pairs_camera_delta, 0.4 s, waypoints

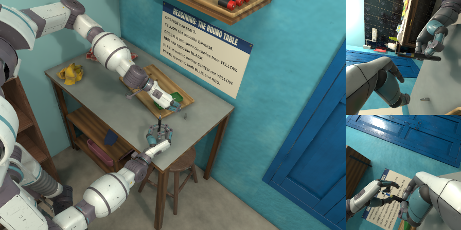R -62 47 1345, -4 -87 49, 100 0 8, 0, tips 24 43 134, 27 68 136, 8 56 79. L 8 -44 1371, 53 23 82, -65 -51 56, 23, tips 21 -27 153, 22 -87 155, 9 -54 93. Base. Camera 1110, 8 -69 -72

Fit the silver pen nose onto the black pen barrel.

R: position x=+0 y=+0 z=-1 rotation rx=+0.0 ry=+0.0 rz=-0.1 thumb thumb_x=+2 thumb_y=+11 thumb_z=-4 index index_x=+2 index_y=-11 index_z=-7 middle middle_x=+0 middle_y=+0 middle_z=+0 | L: position x=+29 y=+19 z=+56 rotation rx=-2.4 ry=-10.4 rz=+1.7 grip=-7 thumb thumb_x=+1 thumb_y=-4 thumb_z=-1 index index_x=+0 index_y=+3 index_z=-1 middle middle_x=-1 middle_y=+0 middle_z=+0 | base forward=+0 left=+0 turn_left=+0.0
